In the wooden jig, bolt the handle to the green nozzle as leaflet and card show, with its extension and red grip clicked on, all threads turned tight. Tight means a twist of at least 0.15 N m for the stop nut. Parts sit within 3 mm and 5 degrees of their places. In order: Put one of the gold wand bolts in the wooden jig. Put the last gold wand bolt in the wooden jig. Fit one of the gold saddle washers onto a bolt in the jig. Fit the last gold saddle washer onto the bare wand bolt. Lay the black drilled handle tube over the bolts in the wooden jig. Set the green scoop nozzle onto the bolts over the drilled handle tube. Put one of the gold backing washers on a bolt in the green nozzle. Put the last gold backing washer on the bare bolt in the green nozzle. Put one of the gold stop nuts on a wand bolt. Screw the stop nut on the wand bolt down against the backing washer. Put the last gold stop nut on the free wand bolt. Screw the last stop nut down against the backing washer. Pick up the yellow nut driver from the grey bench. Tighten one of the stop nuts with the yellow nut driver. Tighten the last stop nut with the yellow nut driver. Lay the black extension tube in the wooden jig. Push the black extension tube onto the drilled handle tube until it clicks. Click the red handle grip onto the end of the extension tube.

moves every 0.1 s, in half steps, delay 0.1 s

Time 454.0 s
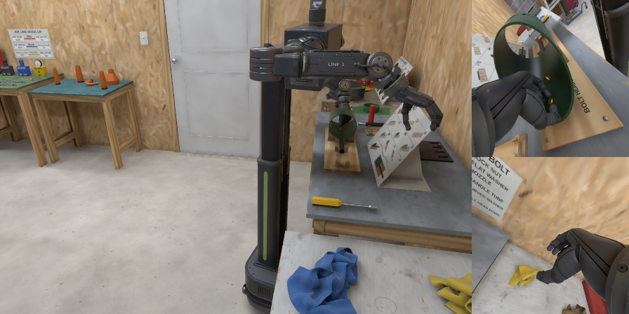C526 R618585470519598491588479457045t512511605i518567605m503568605r489568602l477570592e516546498 L631663682500600500496500600008t515475591i515445592m505464561r492466555l482467550e574583723

Lt500495500i501506500
L498500500500466500500i501505500
L502502501500498500500t500501499i500501499
L503502503500524500500t501494496i501508495m500500499r500500499l501500499e515508511
L500502502500570500500t502485491i503516490m500500498r500500497l501500498e551510541
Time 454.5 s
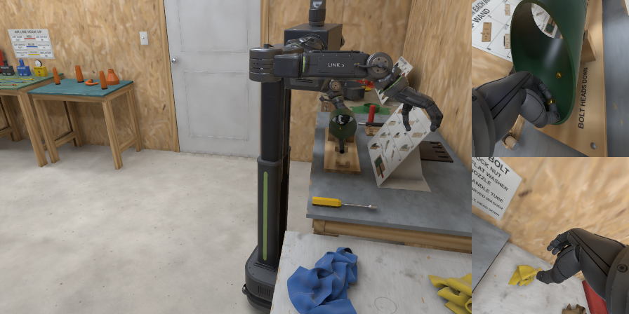C526 R618585470519598491588479457045t512511605i518567605m503568605r489568602l477570592e516546498 L630663682500600500454500589004t515473591i515450592m505464562r492466555l482467550e554592703

L500500500500612500500t503479487i505520486m500500497e597496583
L500500498500638500500t502481488i504519487m500500497l501500498e640472614
L500500500500646500500t502481489i504518488m500500497r500500498l500500498e678442627
L500500500498648500500t502483490i504516489m500500497r500500498e708422615
L498500499499650502500t502485491i503515491r500500498l500500498e727416586
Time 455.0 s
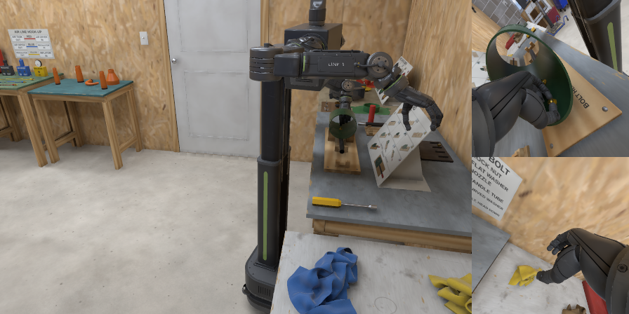C526 R618585470519598491588479457045t512511605i518567605m503568605r489568602l477570592e516546498 L630663682501600501537499593002t515472591i515451592m505464558r492466552l483467547e575589720

L498502499500650502500t501487493i503513493m500500497r500500498e741416547
L495502497500650502500t500488494i502511494r500500498l501499498e743422506
L495500503500648502500m500500498r500500498e696452478
L498498507500630502500t496488494i502509495m500499498r500499498l500499498e624492467
L500498508500584502500
